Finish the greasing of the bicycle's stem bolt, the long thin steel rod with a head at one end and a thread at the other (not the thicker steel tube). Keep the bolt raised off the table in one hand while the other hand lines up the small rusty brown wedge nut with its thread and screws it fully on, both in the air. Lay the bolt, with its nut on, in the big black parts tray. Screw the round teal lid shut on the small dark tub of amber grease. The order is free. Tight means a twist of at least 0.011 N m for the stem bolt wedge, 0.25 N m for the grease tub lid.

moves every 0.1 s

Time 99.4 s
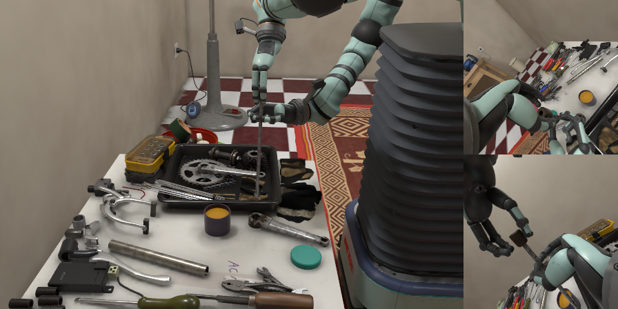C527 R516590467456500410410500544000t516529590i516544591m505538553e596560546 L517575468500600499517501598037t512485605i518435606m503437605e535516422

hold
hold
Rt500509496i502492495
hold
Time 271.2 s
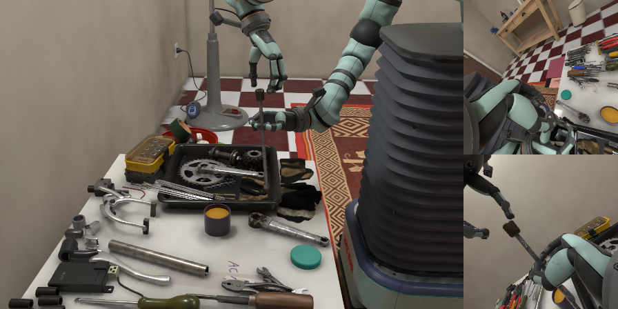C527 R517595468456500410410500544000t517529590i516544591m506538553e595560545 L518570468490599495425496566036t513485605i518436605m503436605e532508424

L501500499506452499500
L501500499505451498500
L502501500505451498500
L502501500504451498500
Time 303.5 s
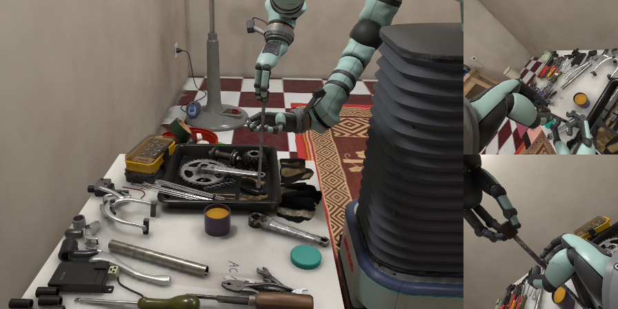C527 R517596468456500410410500544009t514524590i514555591m505536563e595560544 L518576470494600498530503595013t513474604i517450605m504448605e533508426

hold
hold
hold
R502501500
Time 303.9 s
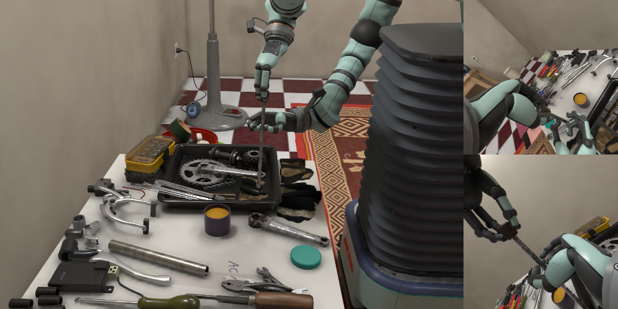C527 R517596468456500410410500544009t514524590i514555591m505536563e595560545 L518576470494600498530503595013t513474604i517450605m504448605e533508426

R503500501
hold
hold
hold
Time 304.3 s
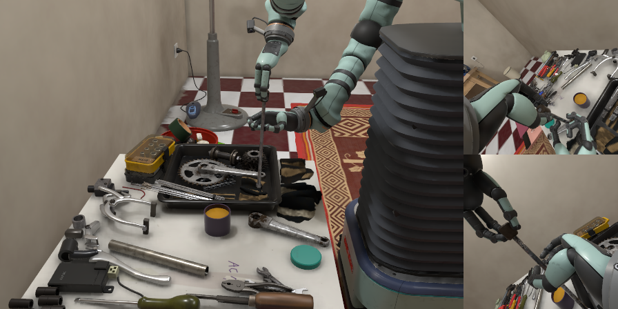C527 R517596468456500410410500544009t514524590i514555591m505536563e596561545 L518576470494600498530503595013t513474604i517450605m504448605e533508426

Rt500504500i500495500
hold
Rt500504500i501495500
Ri501495500
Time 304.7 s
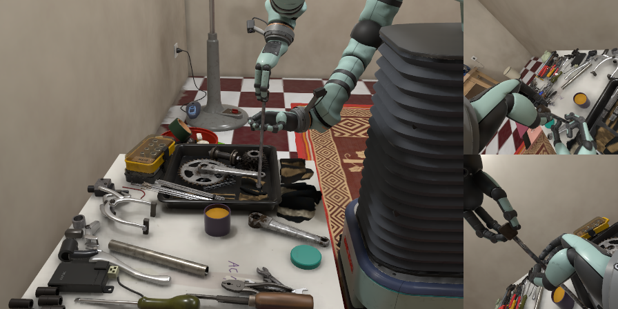C527 R517596468456500410410500544003t515528590i515550592m505536563e595561545 L518576470494600498530503595013t513474604i517450605m504448605e533508426

Ri501495500
Rt500501500i500495500
Rt500503500i500495500
Rt500500499i500499499
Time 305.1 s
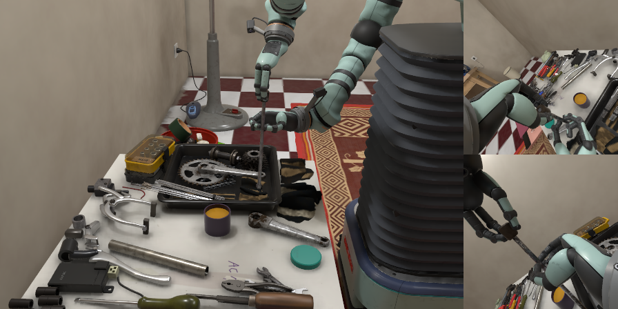C527 R517596468456500410410500544000t515529591i515546592m506536563e595561545 L518576470494600498530503595013t513474604i517450605m504448605e533508426

Rt501502498i501498498m500500499
Rt501504497i501496496m500500497
Rt501505497i501495497
Rt500506498i501494498m500500497
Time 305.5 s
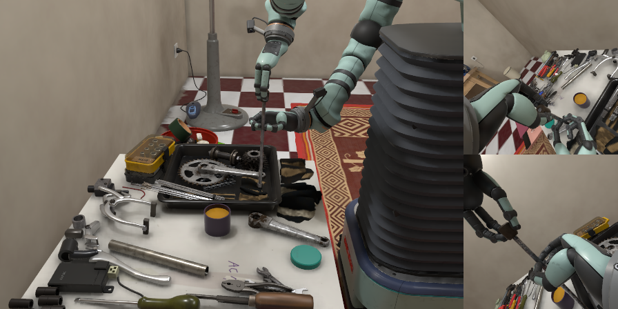C527 R517596468456500410410500544000t515529589i516545591m506536560e595561545 L518576470494600498530503595013t513474604i517450605m504448605e533508426

Ri501495498m500500497
hold
Ri501494497m500500497
Rt501507497i501493496
Rt501508497i501492496m500500497
hold
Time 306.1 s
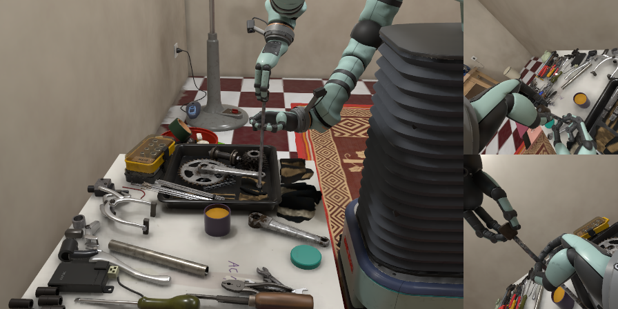C527 R517596468456500410410500544000t515530590i516545592m506536555e595561545 L518576470494600498530503595013t513474604i517450605m504448605e533508426

Rm500500498
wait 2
Ri502492495m500501499 Lt500492498i500504499m500504499
Lt501500500i500501500m500501500
Lt500501500i500499500m500499500
Lt500501500i500498500m500498500
Lt500501500i500498500m500497500
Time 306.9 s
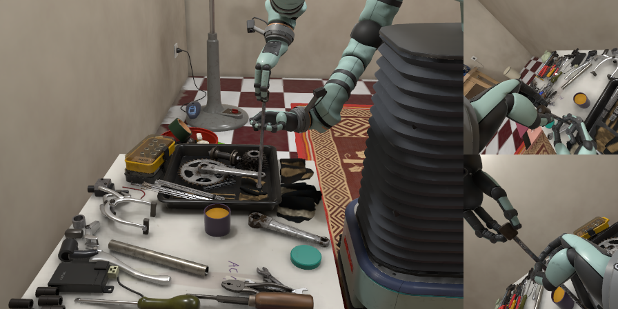C527 R517596468456500410410500544000t515530590i516545592m506537553e595561545 L518576470494600498530503595016t513476605i517449606m503446605e533508426

Lt500502500i500497500m500497500
Lt500508500i500490500m500492500
Lt500513500i500485500m500487500
Lt500517500i500482500m500485500
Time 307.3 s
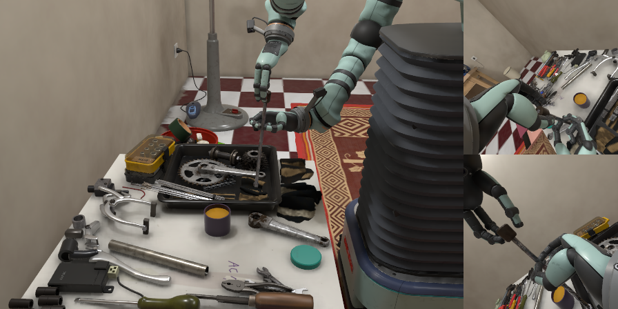C527 R517596468456500410410500544000t514530590i516545592m506537553e595561545 L518576470494600498530503595031t513483605i517440606m503438605e533508426

Lt500518500i500482500m500483500
Lt500518500i500482500m500482500
Lt500514499i500485499m500485500
Lt500509499
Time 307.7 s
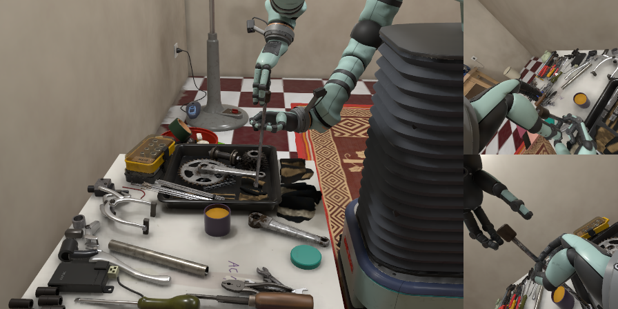C527 R517596468456500410410500544000t514530590i516545592m506537553e595561545 L518576470494600498530503595075t513504605i518417606m503417606e533508426

hold
hold
hold
L500498499
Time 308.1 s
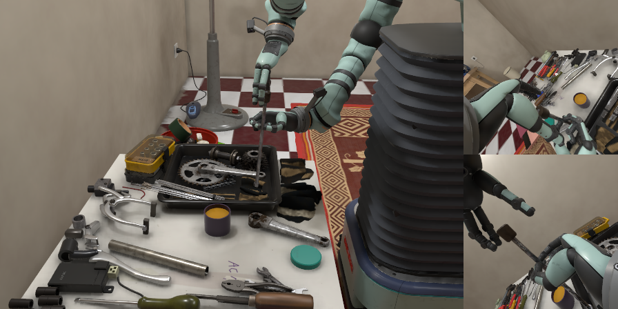C527 R517596468456500410410500544000t514530590i516545592m506537553e595561545 L518576470494600498530503595081t513508604i518414605m503414606e533508426

L500494499
L501490500
L501486500
L501486500500492500500
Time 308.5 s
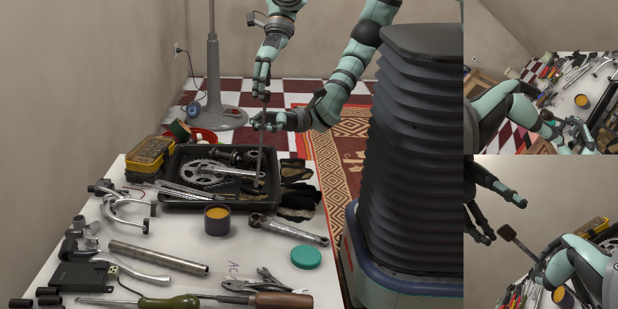C527 R517596468456500410410500544000t514530590i516545592m506537553e595561545 L518571470494600498530503595081t513508604i518414605m503414606e531504426

L501489500500477500500
L500493500500464500500
L500497501500455500500
R500500500501499501500 L500499500500450500500
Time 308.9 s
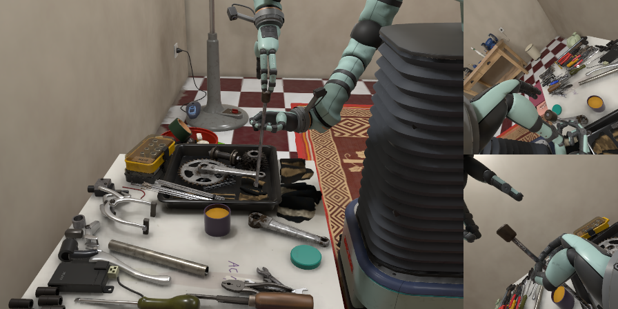C527 R517596468456500410410500544000t514530590i516545592m506537553e595561545 L518568470495600496480503598081t513508604i517413605m503414606e530496432

R499500501503497502500 L501500500500449500500
R499501503506495503500 L500500500500449500500
R498500504509492505500 L500501500500449500500
R496499504510490506500 L500501500500449500500
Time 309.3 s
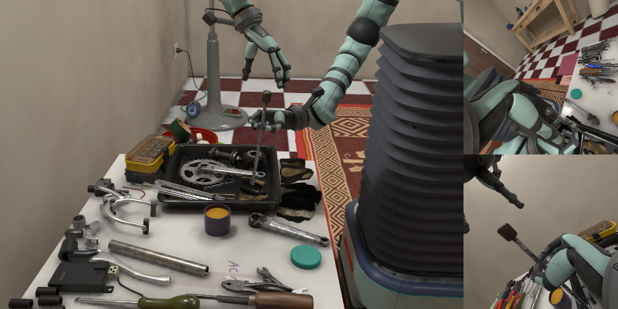C527 R517596469463506407407492537000t514530590i516545592m506537553e592559549 L518568470499600493416503554081t513508604i517413605m503414606e530495431

R496500504511489507500 L500501499501449500500e499511470
R496500504511489507500 L501501498501449500500e501517459
R497500504511490506500 L501501498501449500500
R497500504511490506500 L501501497501449500500
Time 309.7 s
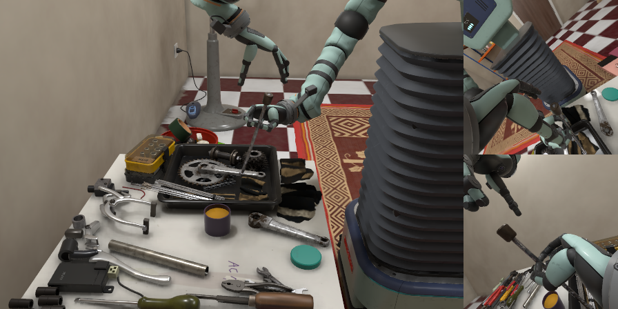C527 R515596471477518404404477519000t514530590i516545592m506537553e585555554 L518568471504600495402503478081t513508604i517413605m503414606e531500415

R497499504511489507500 L502501495501449500500
R496499504511489507500 L504501492501449500500
R496500504511489506500 L506502488501449500500e516493445
R496500505511489506500 L508504484501449500500e519488447
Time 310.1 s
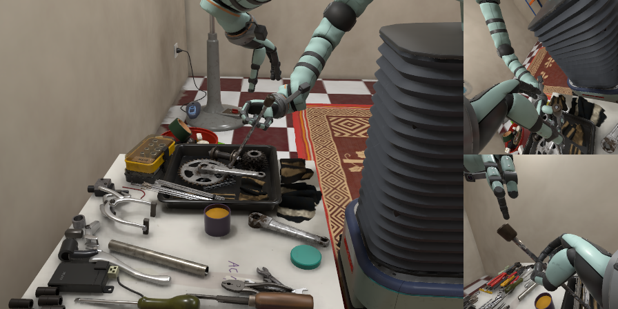C527 R514596472490532406406466499000t514530590i516545592m506537553e577549559 L519568468507600499447503415081t513508604i517413605m503414606e536499392

R496501505511489507500 L510507480500449500500e520483453
R497502504510490506500 L510508480500454500500e516478466
R497501504508493505500 L509508483501464501500
R498501504507494504500 L510508486501471500500e509489484
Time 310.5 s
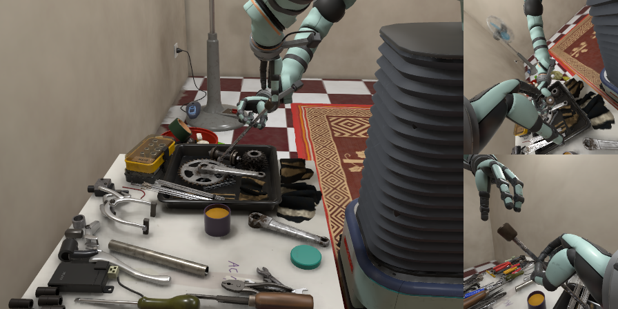C527 R512597474499545411411459481000t514530590i516545592m506537553e569543560 L522571460506600503513502401081t513508604i517413605m503414606e543490378

R498501503506494503500 L512508487501472499500e519516476
R497501503507493504500 L513513484500466498500
R497500504509491505500 L511517479500459499500
R497501504510490506500 L511522475499453500500
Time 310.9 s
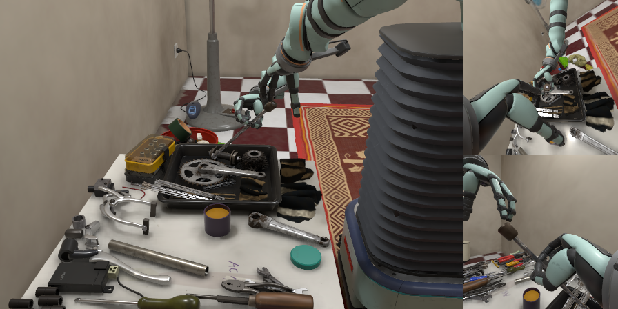C527 R511598476505555416417456466000t514530590i516545592m506537553e564538561 L527576452507600507560501420081t513508604i517413605m503414606e555503366

R496503504511490506500 L512527473499449500500
R496504505511490506500 L513530473499448500500
R496504505511489507500 L513533473498448500500
R496504505511489507500 L513535473497448500500
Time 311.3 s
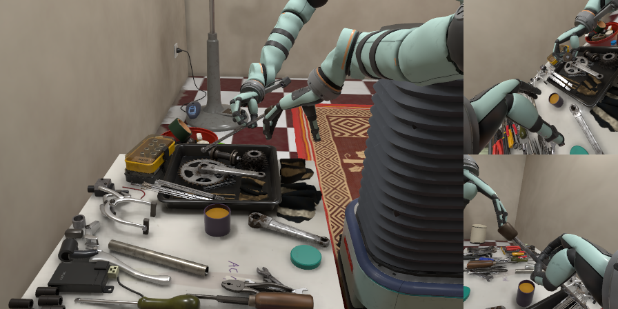C527 R510600478511568428429455447000t514530590i516545592m506537553e557532559 L532589441502600509599499485081t513508604i517413605m503414606e573525363

R495504505511490506500 L513537474496448499500
R496504505511490506500 L512536477496448498500e539553532
R496505505512489507500 L512534480496448498500e539549540
R496506505512489507500 L510531484496448499500e544549552
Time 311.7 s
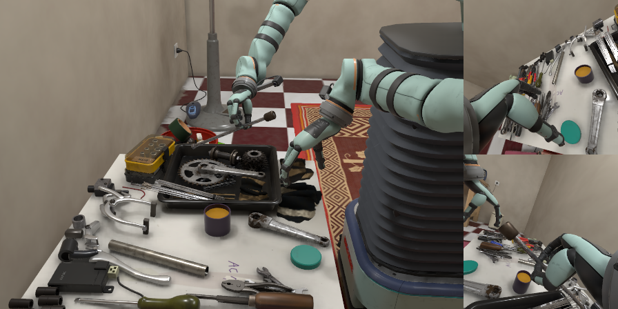C527 R507602481513581442443458429000t514530590i516545592m506537553e552526555 L537604430499600506580497560081t513508604i517413605m503414606e590547376

R496506505511490506500 L507527487496448499500e553548572
R496507506511490506500 L507521490496454498500e549538581
R496507505511489507500 L508514493496463498500e531522574
R496508504511489507500 L506509497497475498500
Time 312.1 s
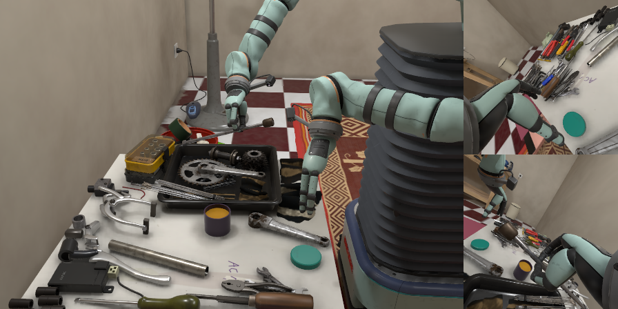C527 R505606483512590458460466415000t514530590i516545592m506537553e549523549 L539612425499600502524499597081t513508604i517413605m503414606e608563407

R496508504512490506500 L504506500498486499500
R496508505512490506500
R497509505511490507500 L502501501499499500500
R497510505511490507500
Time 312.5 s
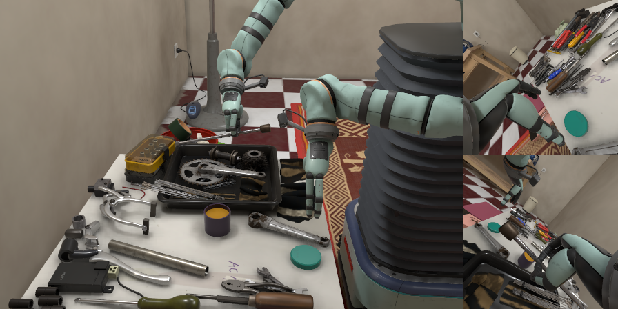C527 R503610486508597476477478405000t514530590i516545592m506537553e547521542 L540614425500600500511500599081t513508604i517413605m503414606e609564413

R497511505511490506500 L501501500500500500500
R497508504510491505500 L500501500
R498505502507494504500
R499503501504497503500
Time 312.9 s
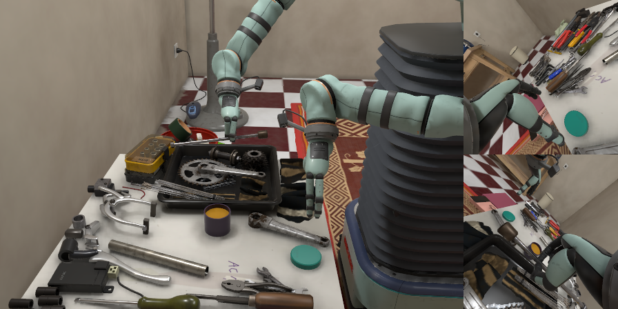C527 R502613488502599490491490401000t514530590i516545592m506537553e547522536 L540614425500600500511500599081t513508604i517413605m503414606e609564413

hold
hold
hold
R501504500e500505500 L501504500
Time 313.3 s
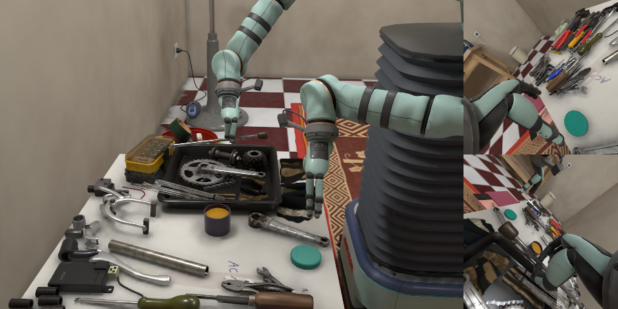C527 R501614488501600491492491401000t514530590i516545592m506537553e547522536 L540614425500600500511500599081t513508604i517413605m503414606e609564413

R502513500500499499500e496512506 L502511500500500499500e500510501
R502521500e489517514 L502520500e500521502
R501527500500500499500e486521517 L501526500e500527501
R500529500e487524515 L501528500500500500500e500527500
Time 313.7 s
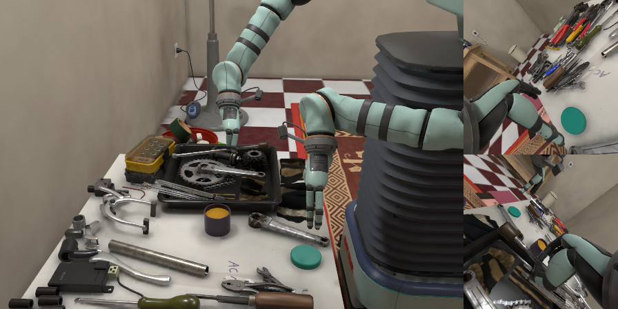C527 R502623488503600491493492401000t514530590i516545592m506537553e544530540 L541622425501600500511500599081t513508604i517413605m503414606e609571413

R501525500e486521515 L501525500e500527501
R500520500e485516516 L501522500500500500500e500526502
R500518500e485515515 L500520500e500526502
R500517500e484515514 L500518500e500526502
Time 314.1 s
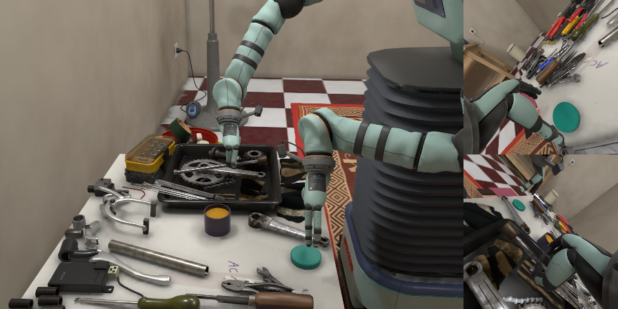C527 R502633488503600491492492401000t514530590i516545592m506537553e538538547 L541632425502600500511500599081t513508604i517413605m503414606e609583414

R500516500e484513514 L499517500500500501500e500526502
R499510500500500501500e483509515 L499513500e501526503
R498502500e487501512 L498505501500500501500e500518504
R499497500e494497504 L499499500
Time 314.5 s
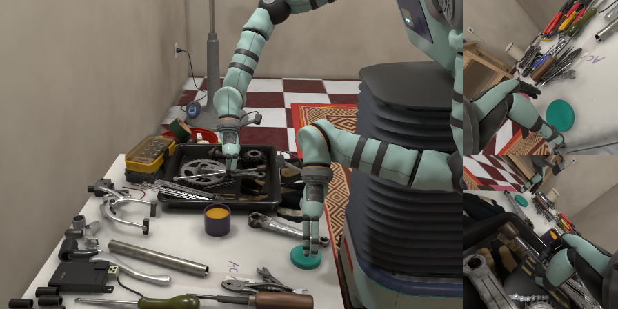C527 R502638488502600492492492401000t514530590i516545592m506537553e531542553 L540637425501600500511500599081t513508604i517413605m503414606e610594415

Rt503508496
R502501500500500500500
hold
L500502500t500498501i500502501
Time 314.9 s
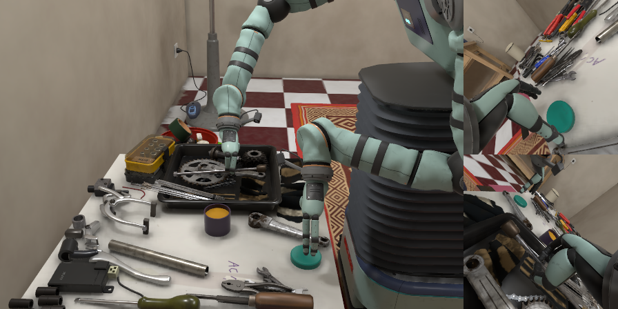C527 R501637488501600491492492401000t516530590i516545592m506537553e530541553 L540637425501600500511500599081t513508604i517413605m503414606e610593415

R502503499500501502500 L500503500500500501500t500496501
R503506498500503503500 L500506500t500492502i500506501m500502500
R504510497501504505500 L501510499t500498500i500502500
R505514496501505506500 L501514499t500496501i500501500
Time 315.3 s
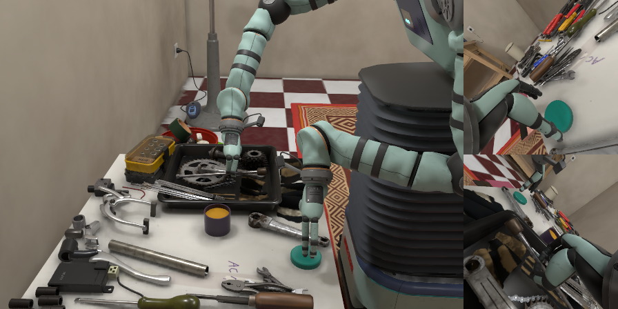C527 R502639488497600492489492401000t516530590i516545592m506537553e531543553 L540639425500600500511500599073t513502606i517418606m503415606e610593414

R505516497500505505500 L501515499t500504499i500496499m500500499
R503517498 L501515499t500499500i500501500m500501500
R501516499 L500514499t500494501i500506501m500503500
R501515500 L500513500t500502499i501500500m500501500
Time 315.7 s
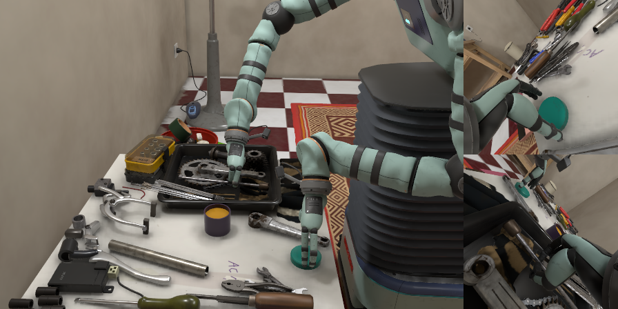C527 R503646487492599492485491401000t516530590i516545592m506537553e534551553 L540645424500600500511500599072t513502606i517418606m503416605e608593412

R501512501t500508496 L501511500t500503499i500498499e495500495
R501509500 L501509500
R500506500 L501507500
R500504500 L500505500
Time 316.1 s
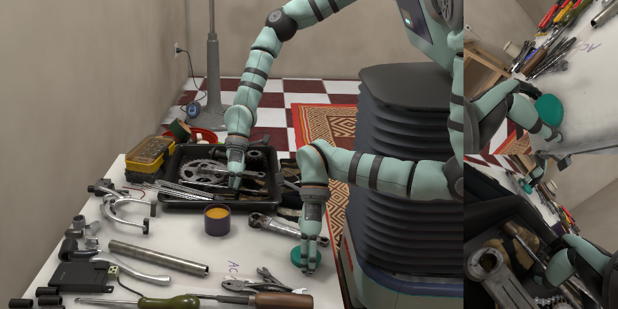C527 R503650487492599492485491402000t516530590i516545591m506537553e536554551 L540649424500600500511500599075t512504605i518417605m503417605e607593410

R501503500
hold
hold
R501502498501497500500
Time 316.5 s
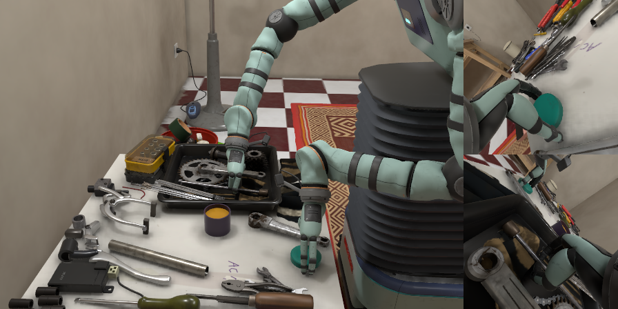C527 R503651487492599492485491402000t516530590i516545591m506537553e536555551 L540649424500600500511500599076t512505605i517416605m503416605e606593410

R500502497501495500500
R500503497500495500500
R500502497500496500500
R500501498500497501500
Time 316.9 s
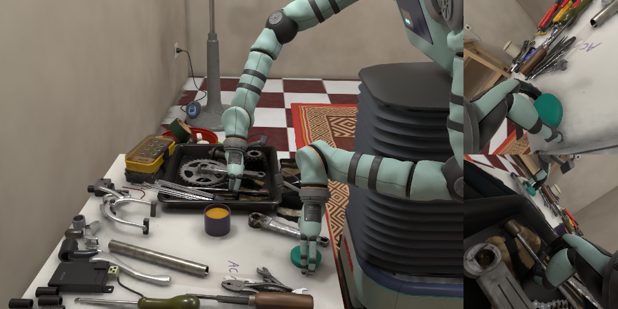C527 R503651485493599492492492401000t516530590i516545591m506537553e536555548 L540649424500600500511500599076t512505605i517416605m503416605e606593410

R501502499 Lm501500501
R501503500
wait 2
Rt500506498i501494497 Lt500498500i500504500m500502500
Rt500502499i500498499 Lt500495500i500506501m500504500
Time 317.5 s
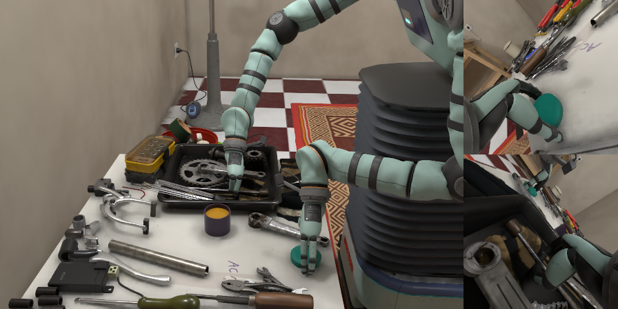C527 R503652485492599492493491401000t516530590i516545591m506537553e536555548 L540649424500600500511500599075t513504605i517417605m504416606e606593410

Rt500499500i500501500 Li500506501
Rt500499500i500501500 Lt500496500i500506500m500505500
Rt500498500i500502500 Lt500496500i500503500m500505500
Rt500498500i500502500 L501502500t500501500i500498500m500505500
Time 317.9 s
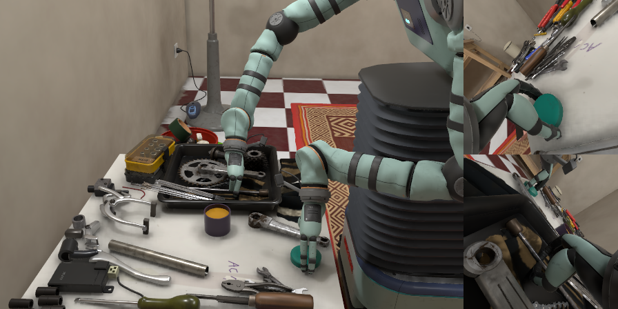C527 R503652485492599492493491401001t516528590i516546592m506537553e536556548 L540649424500600500511500599066t513500605i517424605m504419605e606593410

Rt500494500i499507499m500500501 Lm500505500
Rt499493502i499510500m500499505 Lt500501500m500505500
Rt499496501i499508500m500498506 Li500499500m500505500
Rm500499506 Li500499500m500505501
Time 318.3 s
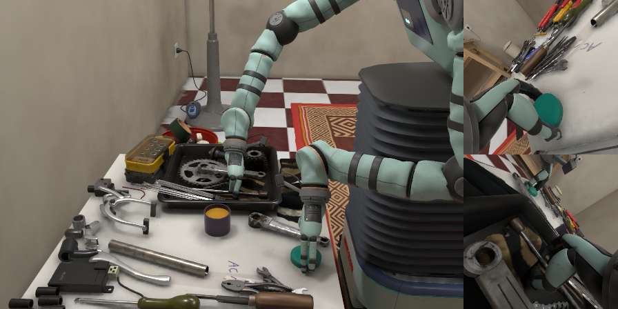C527 R503652485492599492493491401011t515522591i515555591m506536557e536556548 L540649424500600500511500599066t513501605i517421606m504423605e606593410

Rm500500505 Lm500505501
Li500499500
Rt499499500 Li500499500m500505500
Lt500494501i500502501m500502500
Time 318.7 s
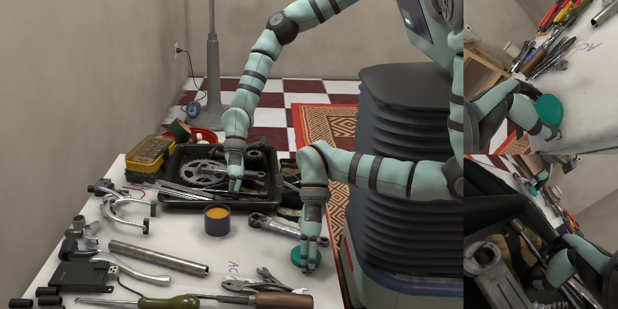C527 R503652485492599492493491401011t514522590i515557591m506536562e536556548 L540649424500600499511501599067t513501604i518420606m504424605e606593410

Lt501483501i500510501m500505500
Lt501472498i500517500m500508499
Lt501472498i500516500m500511499
hold
